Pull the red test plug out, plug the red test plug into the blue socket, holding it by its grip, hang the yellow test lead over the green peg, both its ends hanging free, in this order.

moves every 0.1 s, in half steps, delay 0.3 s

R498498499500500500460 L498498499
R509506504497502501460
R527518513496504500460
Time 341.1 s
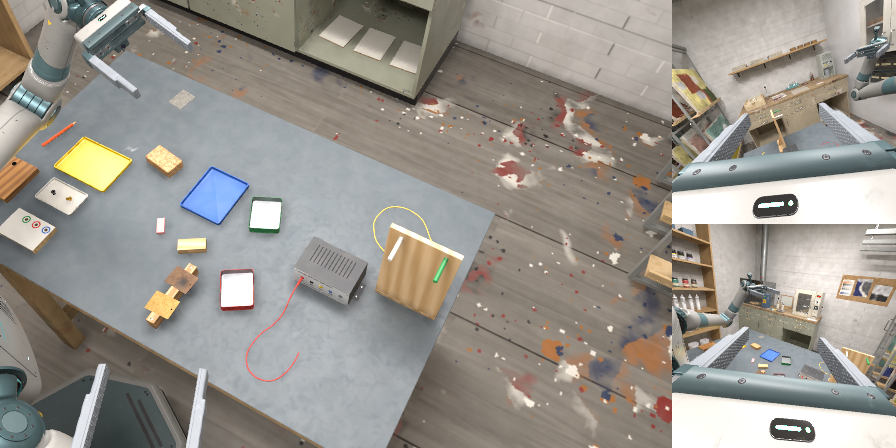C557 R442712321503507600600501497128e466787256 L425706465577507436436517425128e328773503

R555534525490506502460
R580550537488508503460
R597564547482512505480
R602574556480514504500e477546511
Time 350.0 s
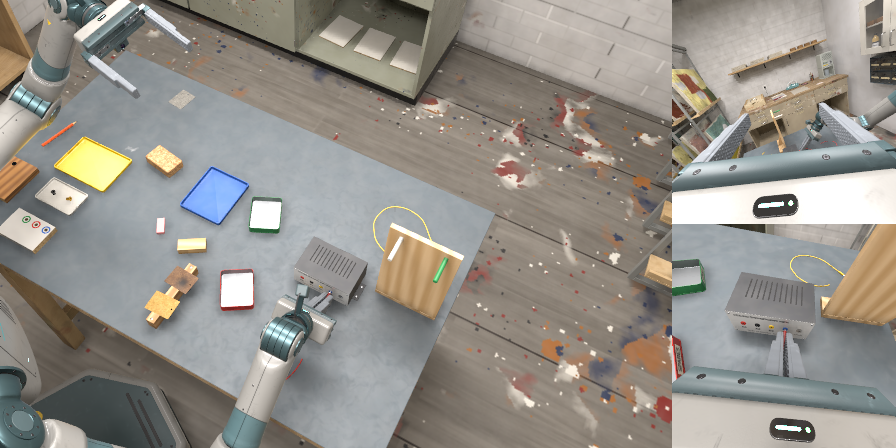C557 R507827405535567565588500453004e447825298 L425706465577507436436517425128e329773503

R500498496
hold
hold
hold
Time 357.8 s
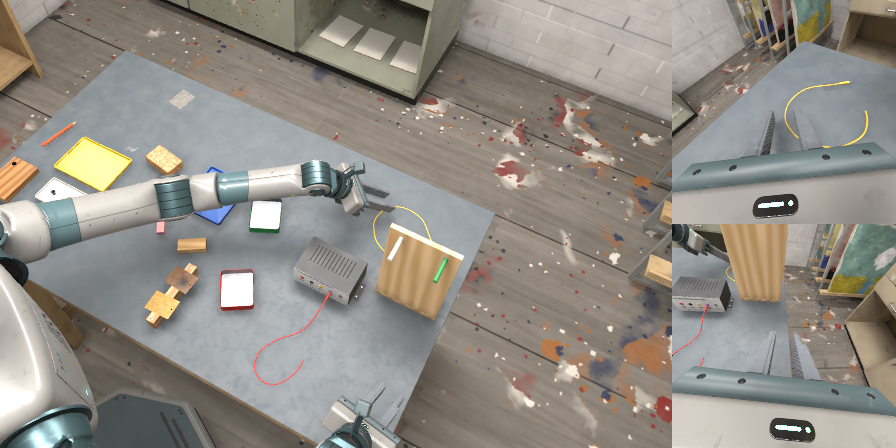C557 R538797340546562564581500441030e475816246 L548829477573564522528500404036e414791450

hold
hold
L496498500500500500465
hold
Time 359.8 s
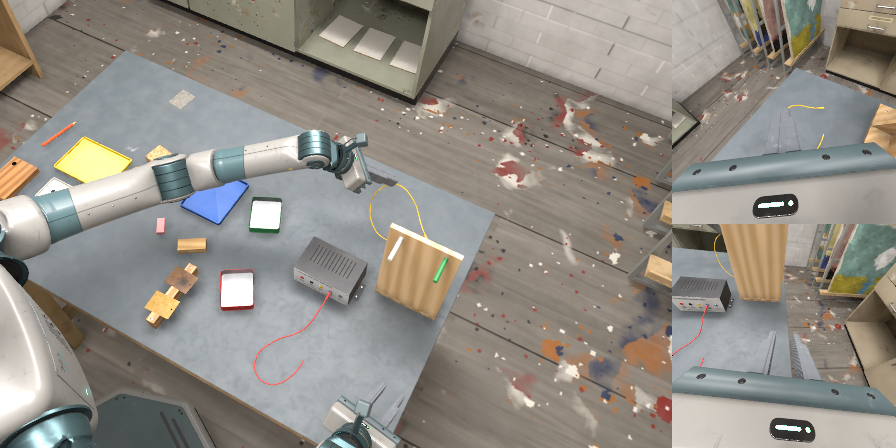C557 R538797340546562564581500441030e475816246 L547797473575564517523500403000e415780456

L486380478500510500500
L488396479500508500500
L488414483500508500500
L490434489
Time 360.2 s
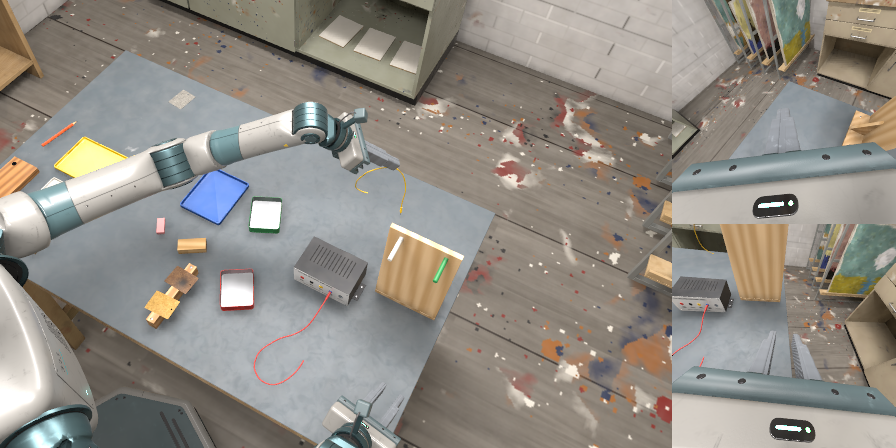C557 R538797340546562564581500441030e475816246 L545776469575565512517500401000e417770459

L493452492500504500500
L495472496
hold
L496494500
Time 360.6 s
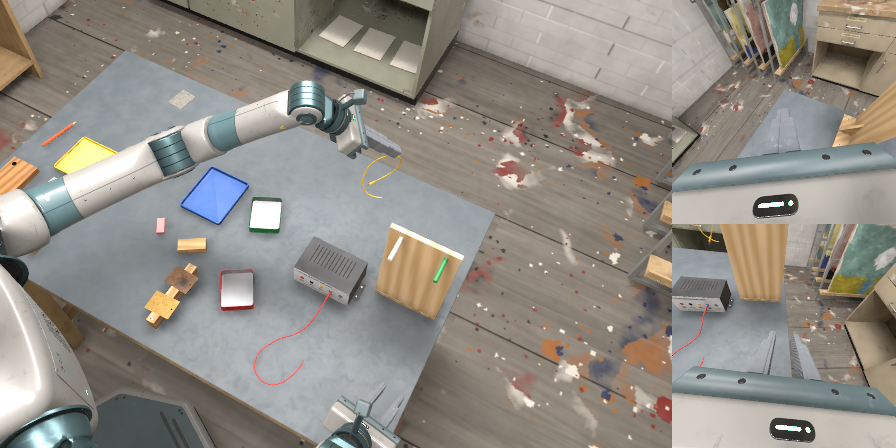C557 R538797340546562564581500441030e475816246 L544762466576565510513500401000e418761460

hold
hold
hold
hold
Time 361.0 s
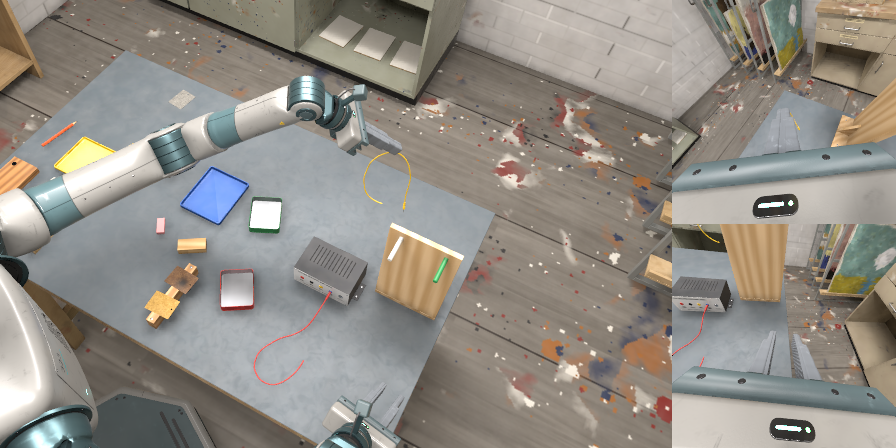C557 R538797340546562564581500441030e475816246 L544760466576565509512500401000e419759460

hold
hold
hold
hold
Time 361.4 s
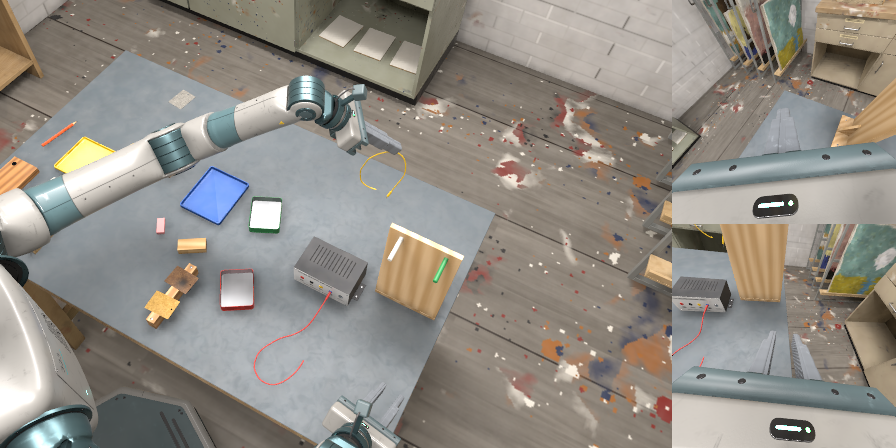C557 R538797340546562564581500441030e475816246 L544760466576565509512500401000e419759460

hold
hold
hold
hold
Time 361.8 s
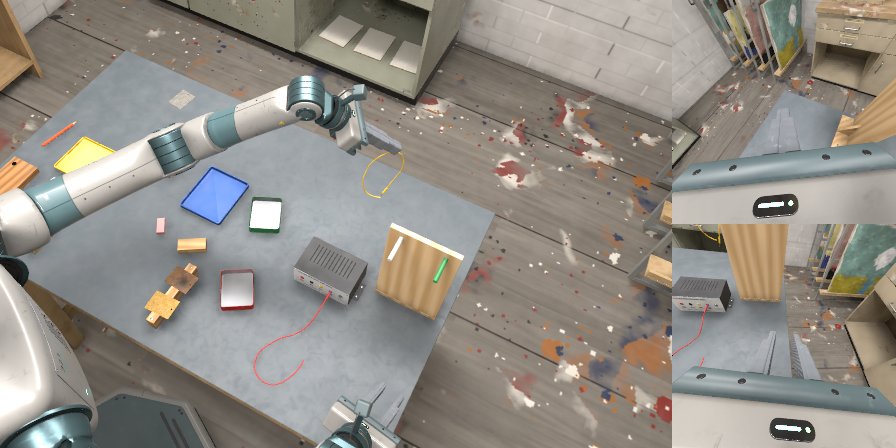C557 R538797340546562564581500441030e475816246 L544760466576565509512500401000e419759460

hold
hold
hold
hold
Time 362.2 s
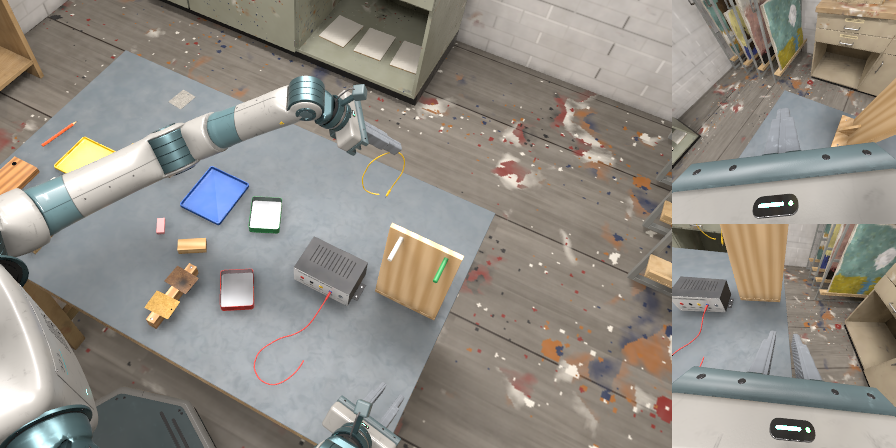C557 R538797340546562564581500441030e475816246 L544760466576565509512500401000e419759460

hold
hold
hold
hold
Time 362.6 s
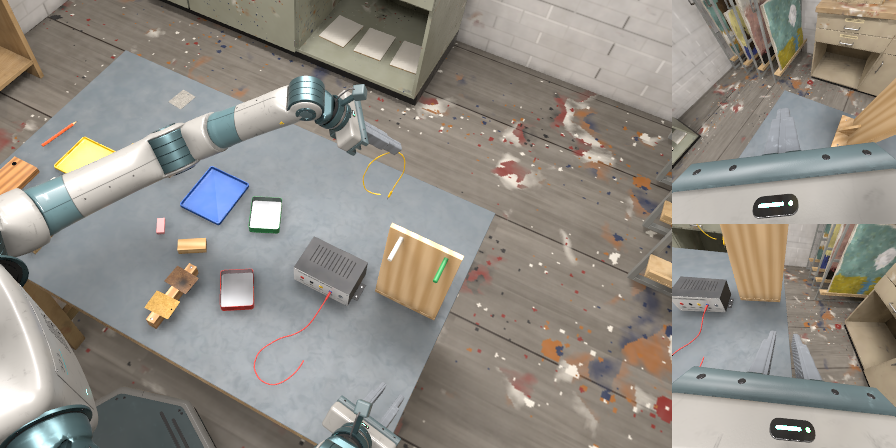C557 R538797340546562564581500441030e475816246 L544760466576565509512500401000e419759460

hold
hold
hold
hold
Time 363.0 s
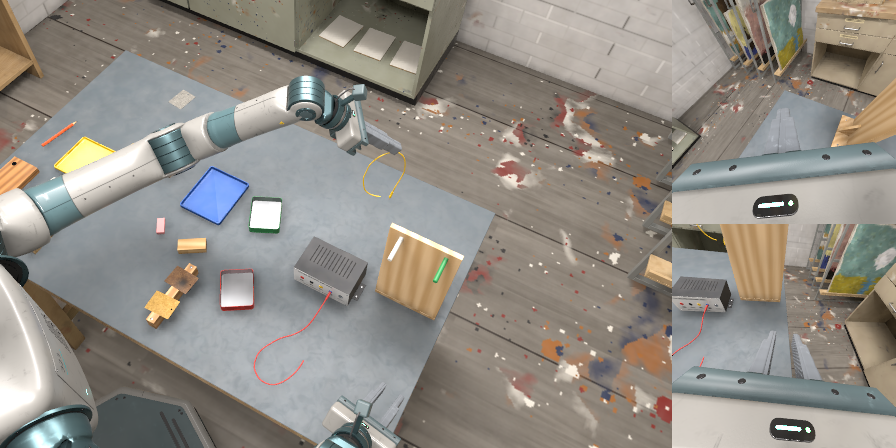C557 R538797340546562564581500441030e475816246 L544760466576565509512500401000e419759460

hold
hold
hold
hold
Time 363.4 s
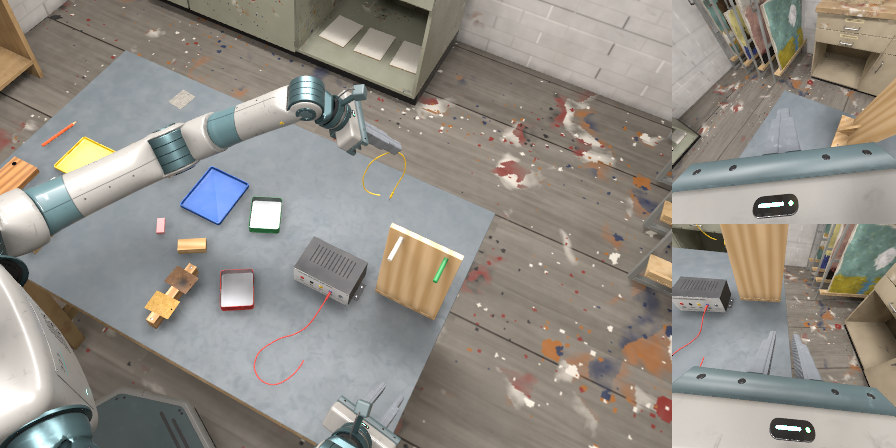C557 R538797340546562564581500441030e475816246 L544760466576565509512500401000e419759460

hold
hold
hold
hold
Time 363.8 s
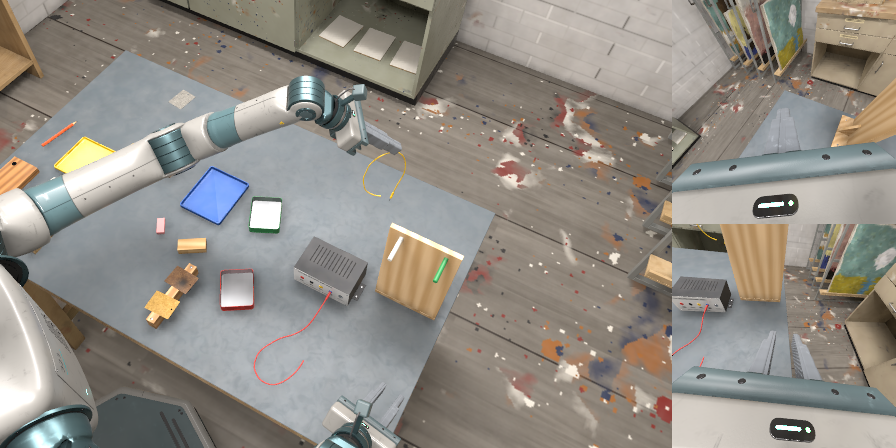C557 R538797340546562564581500441030e475816246 L544760466576565509512500401000e419759460

hold
hold
L489496486500502500500
L483494470500504500500
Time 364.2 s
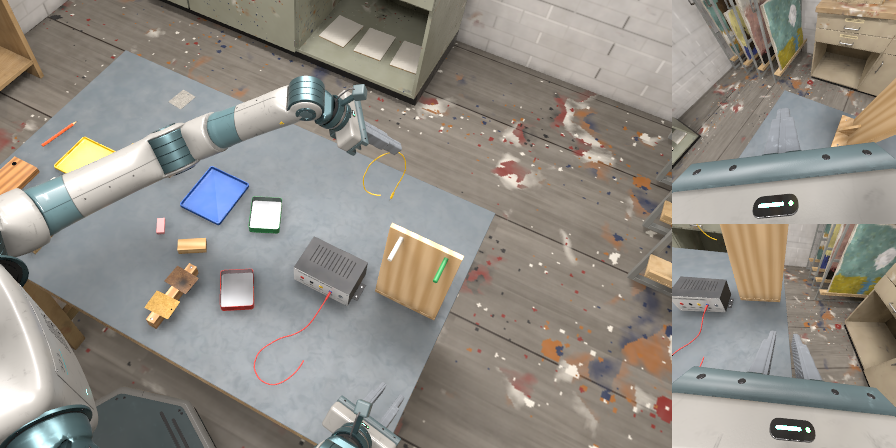C557 R538797340546562564581500441030e475816246 L544760466576565509512500401000e419759460

L473494453500506500500
L467492443498508499500
L459492426498510499500
L451492409498514499500
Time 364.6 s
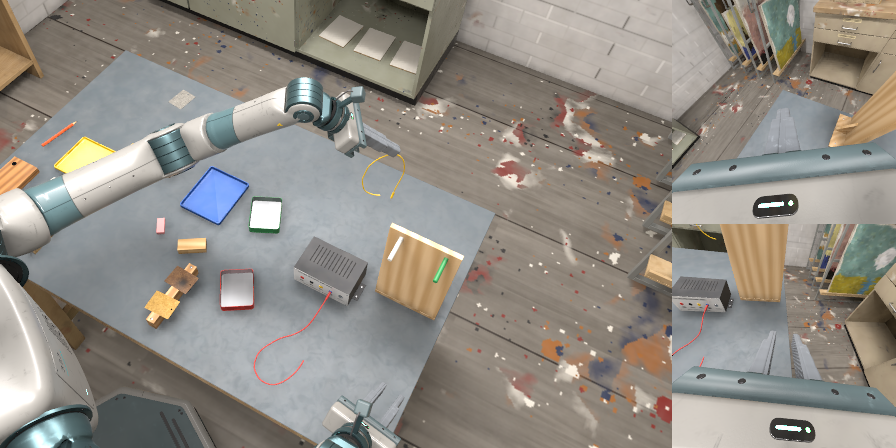C557 R538797340546562564581500441030e475816246 L543759464576565509511500401000e418760460

L444490391500516500500
L439488379500516500500e498524495
L435488373499518502500e502524490
L432488370499518502500e507522485
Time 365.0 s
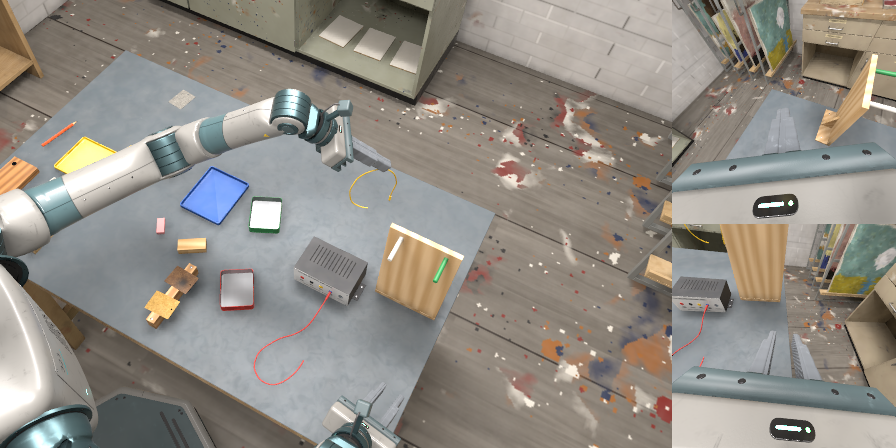C557 R538797340546562564581500441030e475816246 L536758450577564503505500400000e416763462

L434486371499518502500
L439488369500518500500
L451488367499520502500
L467490366499522502500
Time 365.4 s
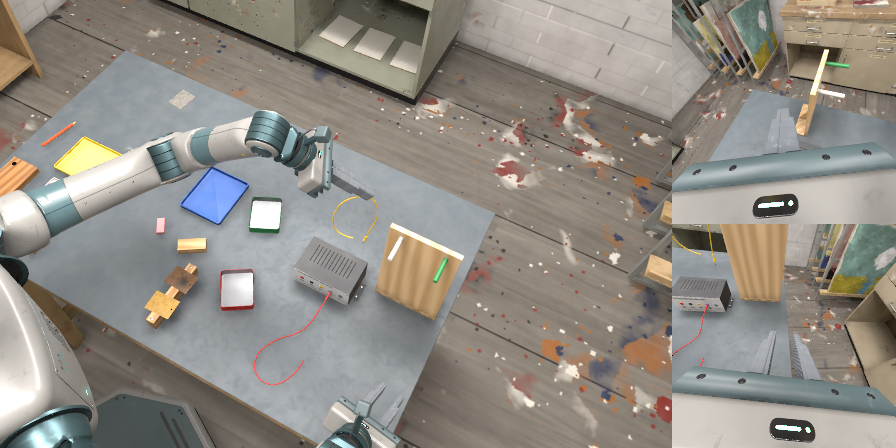C557 R538797340546562564581500441030e475816246 L526756429577564496495500400000e416767461

L488488369499522502500
L508490376500520500500
L533492385500520500500
L555492395498520499500e557484429
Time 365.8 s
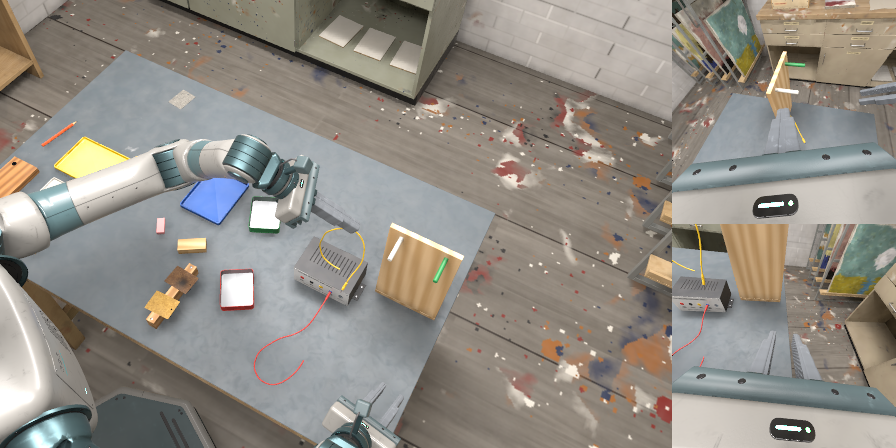C557 R538797340546562564581500441030e475816246 L519755410576564489486500401000e419768457

L579492409498520499500e557480425
L596494421498518499500e556476422
L604496436500516500500
L600496449501512498500
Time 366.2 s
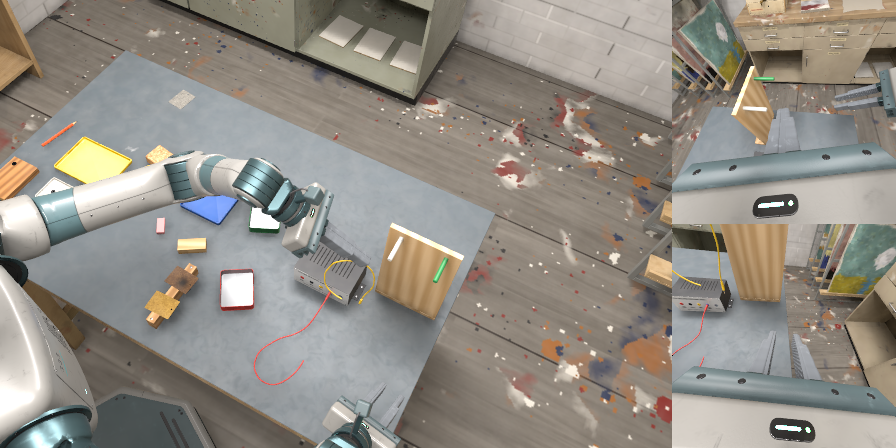C557 R538797340546562564581500441030e475816246 L525754388573565479473500404000e427766448

L587496463499510497500
L572496472499508497500
L558496480499506497500
L544496485
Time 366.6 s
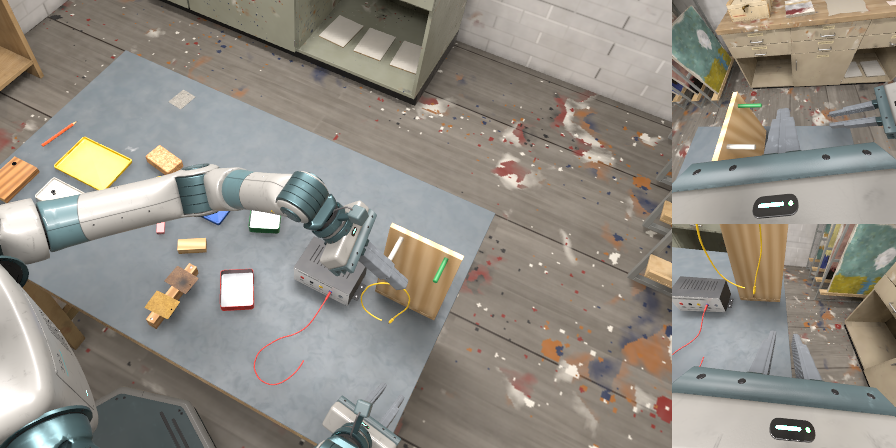C557 R538797340546562564581500441030e475816246 L542753377571565473464500407000e437760435

L526496492501502498500
hold
hold
L497498501499500497500
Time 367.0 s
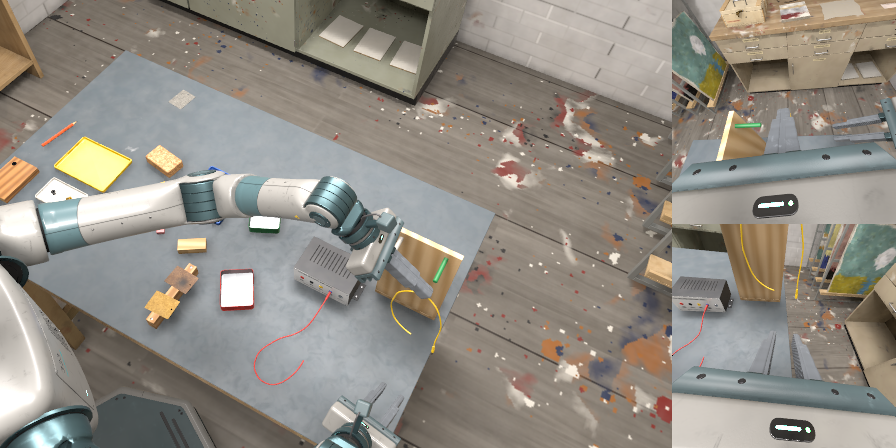C557 R538797340546562564581500441030e475816246 L552753373570565470461499408000e441756427

L497498501
L497498501
hold
hold
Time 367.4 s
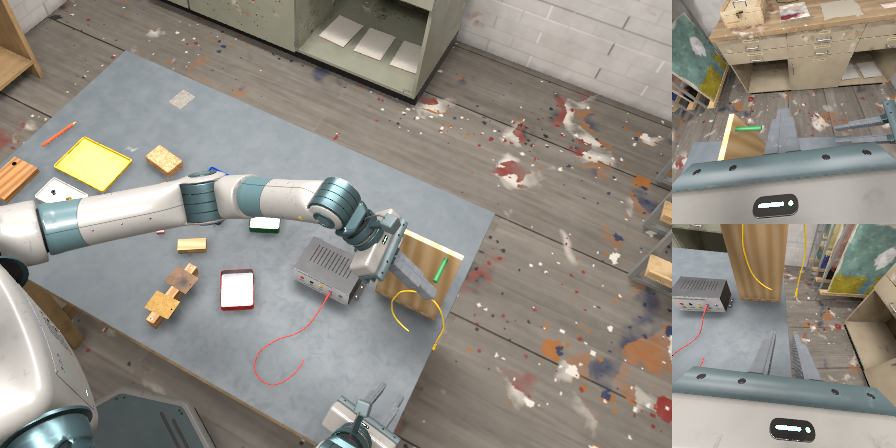C557 R538797340546562564581500441030e475816246 L553753373570565470460500408000e441755426

hold
hold
hold
hold
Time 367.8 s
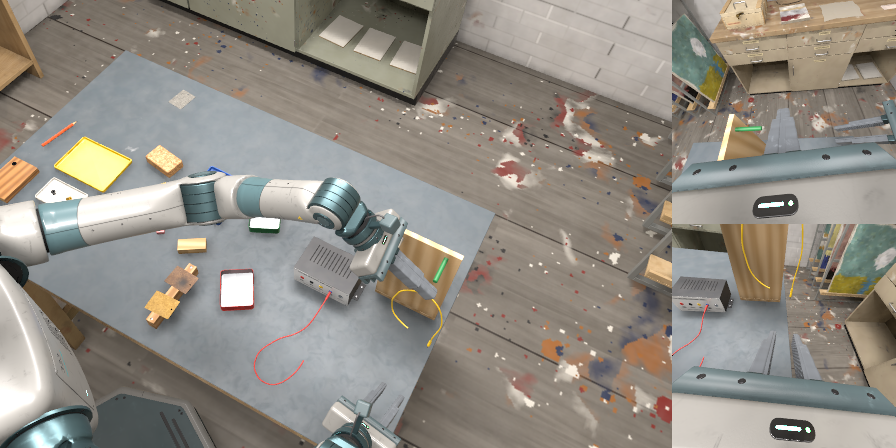C557 R538797340546562564581500441030e475816246 L553753373570564469460500408000e441755426

hold
hold
hold
hold
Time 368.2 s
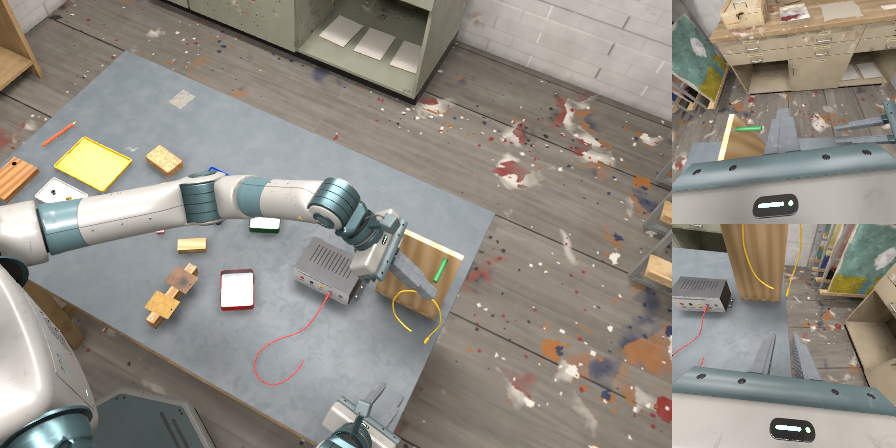C557 R538797340546562564581500441030e475816246 L553753373570564469460500408000e441755426

hold
hold
hold
hold
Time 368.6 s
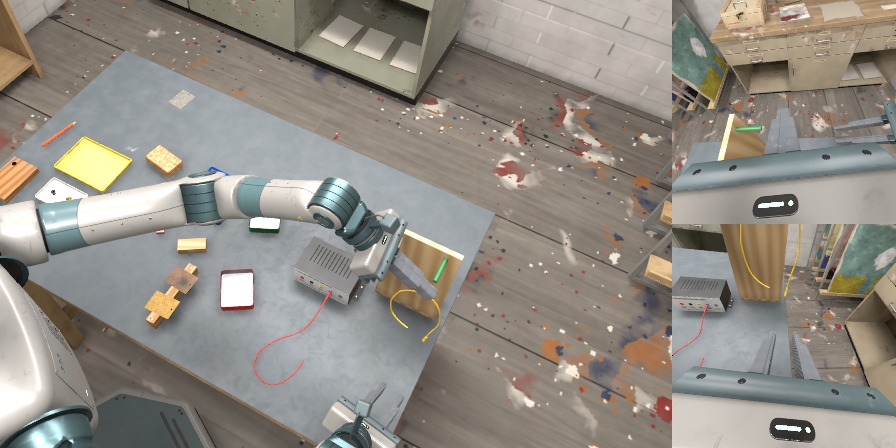C557 R538797340546562564581500441030e475816246 L553753373570564469460500408000e441755426

hold
hold
hold
hold
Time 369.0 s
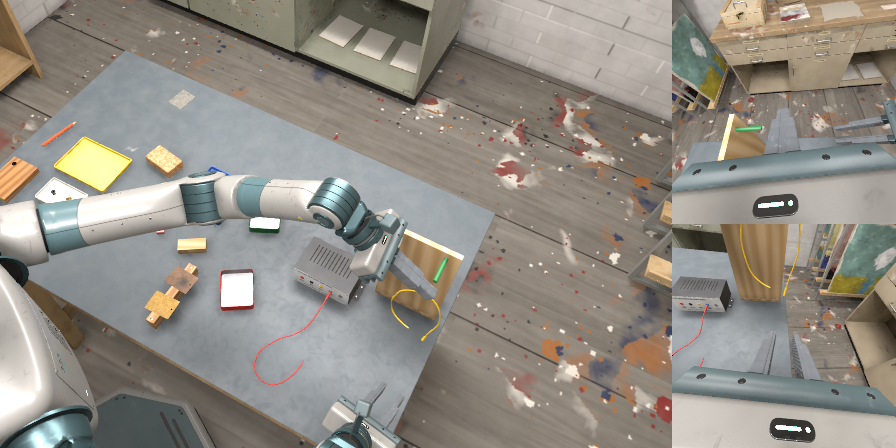C557 R538797340546562564581500441030e475816246 L553753373570564469460500408000e441755426

hold
hold
hold
hold
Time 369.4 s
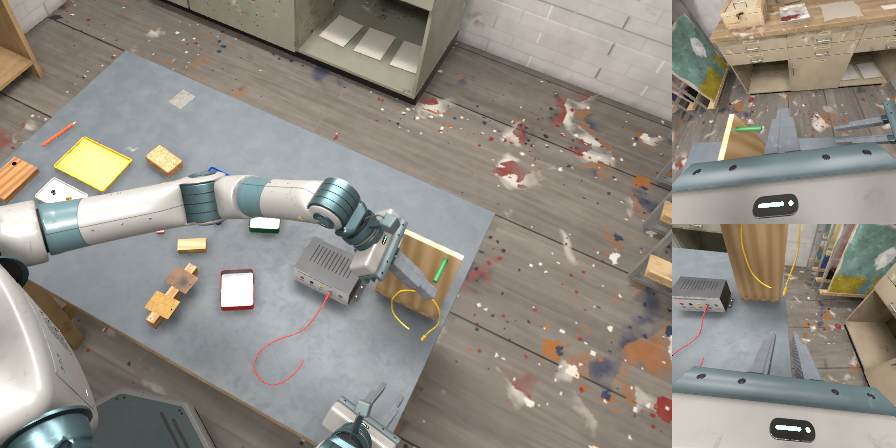C557 R538797340546562564581500441030e475816246 L553753373570564469460500408000e441755426

L497498503
L502498510
L507498519
L510498527
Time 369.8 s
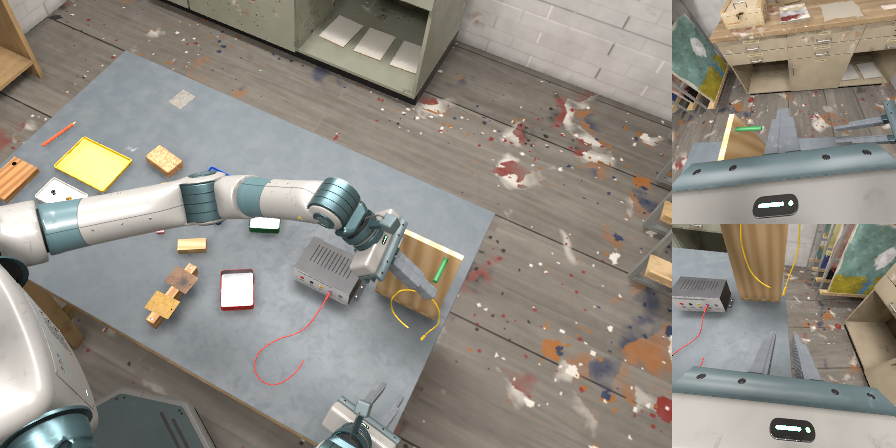C557 R538797340546562564581500441030e475816246 L553753373570564469460500408000e441755426

L514498533
L518498541
L524500548
L525506551
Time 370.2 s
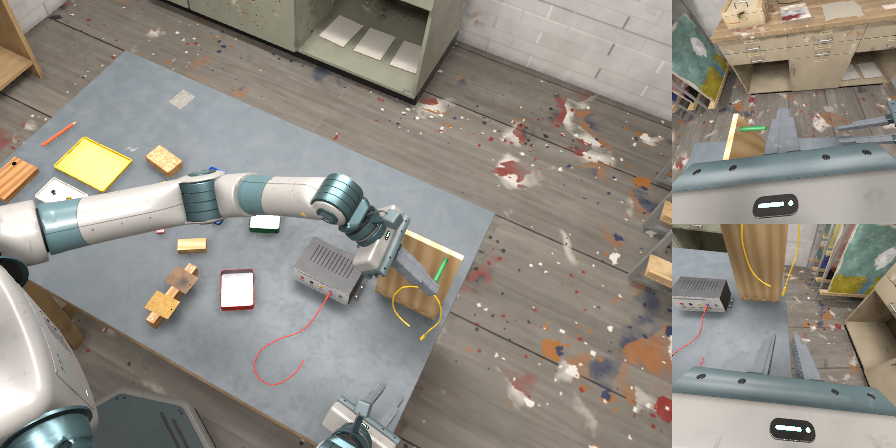C557 R538797340546562564581500441030e475816246 L555754376570564469460500408000e441755427

L523512550
L521516545
L517518539
L513518530
